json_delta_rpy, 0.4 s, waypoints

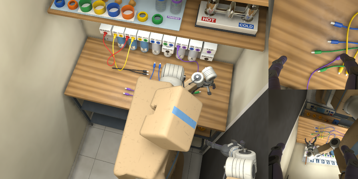R 297 38 536, -10 47 -87, -98 -21 0, 126, tips 0 -74 146, 0 74 147. L 231 481 122, 4 6 -100, -92 -40 -6, 124, tips 0 71 146, 0 -70 146. Base. Camera 40 -287 1622, -15 41 -90, 97 23 -6

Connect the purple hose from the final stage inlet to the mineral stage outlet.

{"right": {"position": {"x": 0.1, "y": 0.1, "z": 0.0}, "thumb": {"thumb_x": 0.0, "thumb_y": 0.1, "thumb_z": 0.0}}, "left": {"position": {"x": -3.0, "y": 3.0, "z": 39.8}, "rotation": {"roll": 3.3, "pitch": -2.1, "yaw": -0.1}, "index": {"index_x": 0.0, "index_y": -0.4, "index_z": -0.1}}, "base": {"forward": 0.0, "left": 0.1, "turn_left": 0.0}}
